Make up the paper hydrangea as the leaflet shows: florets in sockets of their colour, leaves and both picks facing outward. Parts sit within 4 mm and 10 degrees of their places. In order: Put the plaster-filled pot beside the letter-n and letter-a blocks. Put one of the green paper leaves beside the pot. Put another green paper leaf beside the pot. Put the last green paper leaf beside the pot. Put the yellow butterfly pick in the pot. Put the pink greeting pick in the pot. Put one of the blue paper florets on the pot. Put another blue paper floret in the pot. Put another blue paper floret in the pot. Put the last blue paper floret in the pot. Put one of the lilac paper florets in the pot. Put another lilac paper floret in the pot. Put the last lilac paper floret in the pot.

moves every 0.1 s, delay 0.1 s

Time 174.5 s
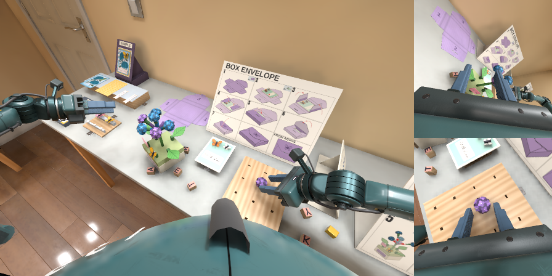C548 R542628313454576546571500570042e627561249 L420595362582534546554428456046e372557263 E505548

R495509506
R497505503
hold
L500500500
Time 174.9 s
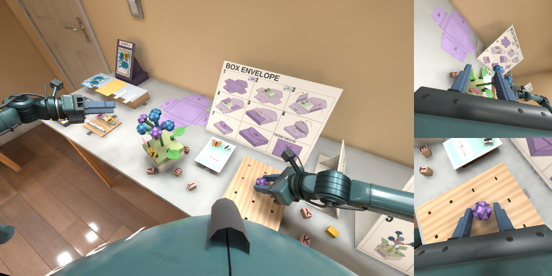C548 R540632316454576546571500570042e624564252 L420595362582534546554428456046e372557263 E505548

R500500500500500499497
R500500500500500499496
R500500500500500500497
R500500500
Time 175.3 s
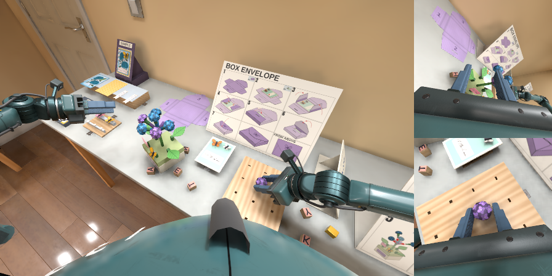C547 R540632316455577546571500570038e624564252 L419595362582534546554428456046e372557263 E505548

R500500500500500500497
hold
R500500500500500500497
hold
hold
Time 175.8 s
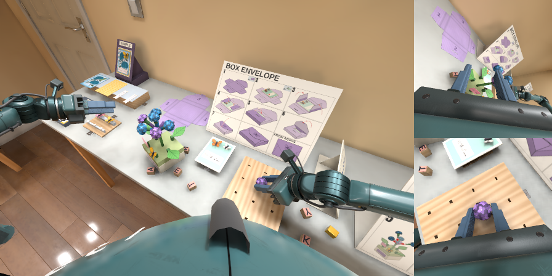C547 R540632316455576546571500570033e624564252 L420595362582534546554428456046e372557264 E505548

hold
R500487500
R500473500
R498464501e505483501
R495461504499501501500e503482506
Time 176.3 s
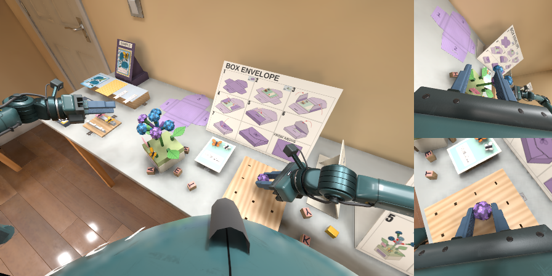C547 R540624316455576546571500570033e625562251 L420595362582534546554428456046e372558264 E505548

R487463510496503503500e497490515
R477469515493505505500e490497526
R467477521490507506500e481504538
R462484526488509507500e474508543
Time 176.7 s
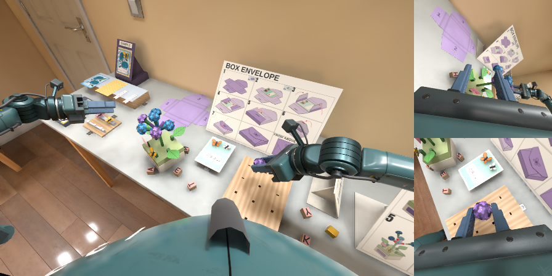C547 R533609320453577543575509566033e624557258 L420595362582534546554428456046e372557264 E505548

R459488528488509508500e469508543
R459489528488509508500e467506540
R459489527488509508500e465505537
R458489528488510508500e463504534
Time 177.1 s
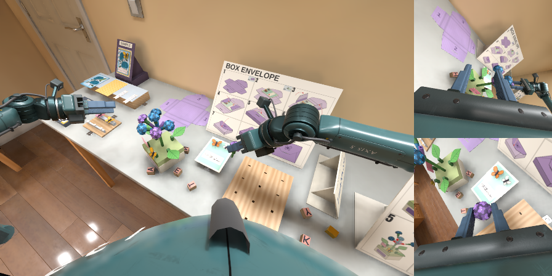C547 R515604332449579534580529552033e611560276 L419595362582534546554428456046e372557264 E505548

R458489528488509508500e461502531
R458488528488509508500
R458488528488510508500
R459489527488510508500
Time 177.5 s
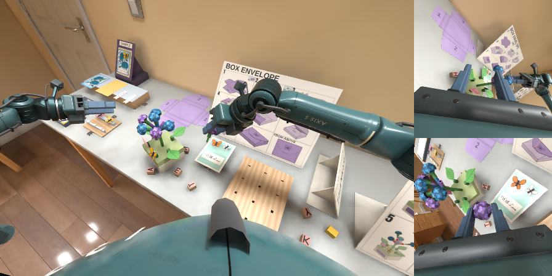C547 R496599344444579526582547533033e594561290 L419595362582534546554428456046e372558264 E505548

R459489528488509508500
R459488529489509508500
R459488528489509508500
R462489525489509508500
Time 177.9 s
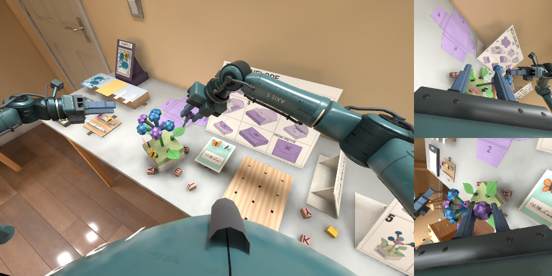C548 R478594356438576519578561512033e573561298 L420595362582534546554428456046e372558263 E505548

R471495516493507505500
R482502506497504502500
R493503501
hold
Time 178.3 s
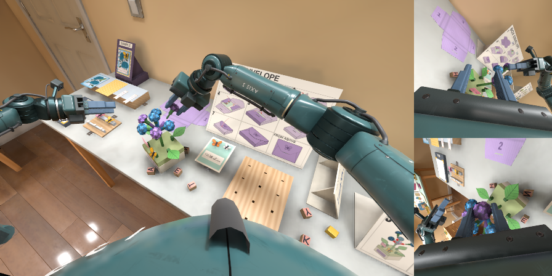C547 R466593361435574516575566499033e558559301 L420595362582534546554428456046e372558264 E505548

hold
hold
R498503499500499500500
R496504497499499500500
R495505496499499500500
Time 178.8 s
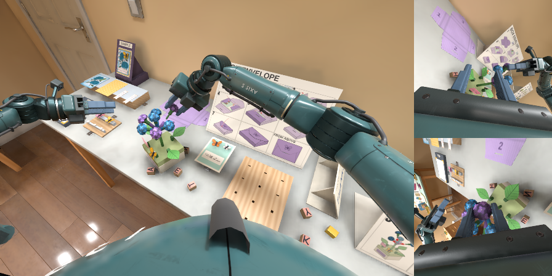C547 R466594361435574516575566499033e557559301 L419595362582534546554428456046e372558264 E505548

R495506495
R494507494
R493507494
R493507495
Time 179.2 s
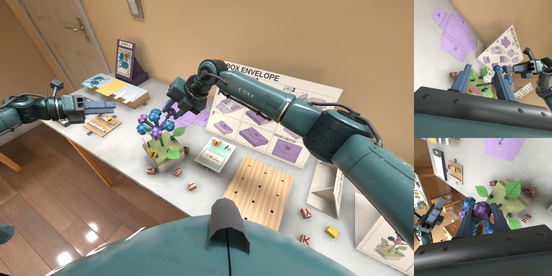C547 R464596359435574515575566499033e556561300 L420595362582534546554428456046e372558264 E505548

R495506496
R497504497
R499501499
hold
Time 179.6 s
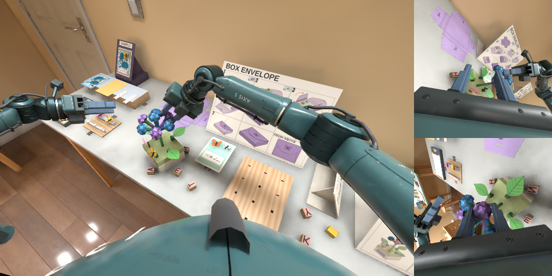C547 R462598357435574515575566499033e555562300 L420595362582534546554428456046e372558264 E505548

hold
R500501499499500500513
hold
hold
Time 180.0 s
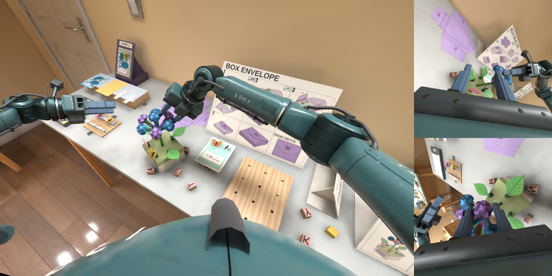C547 R462599357435574515575566499043e555562300 L420595362582534546554428456046e372558264 E505548

hold
R505494502
R513484504
R524477506
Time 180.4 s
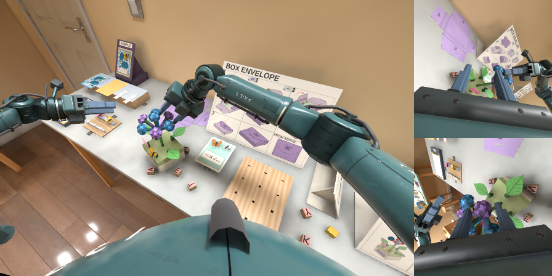C547 R464596357435574515575566499046e557561300 L420595362582534546554428456046e372558264 E505548

R532476506500502500500
R540484505500505500500
R547498501500510500500
R545506499500511500500
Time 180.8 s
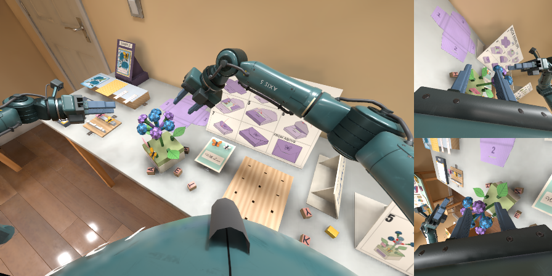C547 R479589360436574519575566495046e567558300 L420595362582534546554428456046e372558264 E505548

R535507499500508500500
R521505499500505500500
R509502500
hold
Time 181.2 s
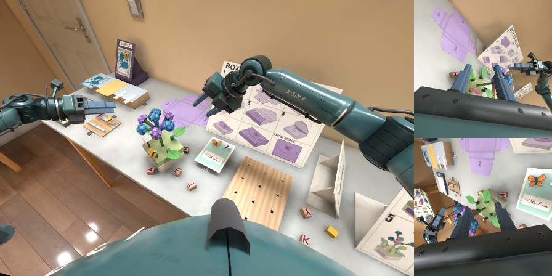C547 R491591359438574526574566487046e582560296 L419595362582534546554428456046e372558264 E505548

R500500500
hold
hold
hold
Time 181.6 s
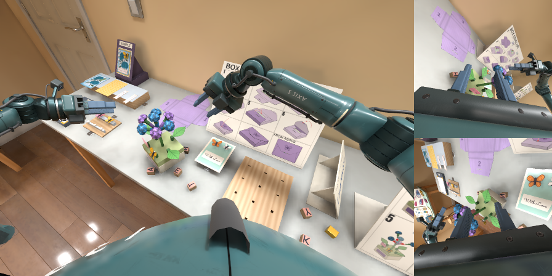C547 R492591359438574526574566487046e582560296 L420595362582534546554428456046e372558264 E505548

hold
hold
hold
hold
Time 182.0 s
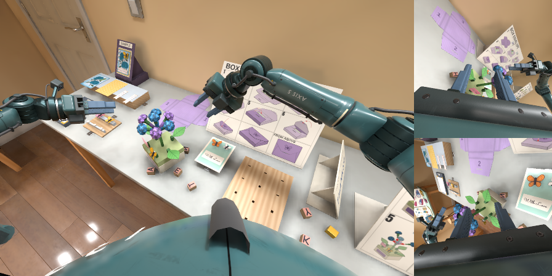C547 R492591359438574526574566487046e582560296 L420595362582534546554428456046e372558264 E505548

done
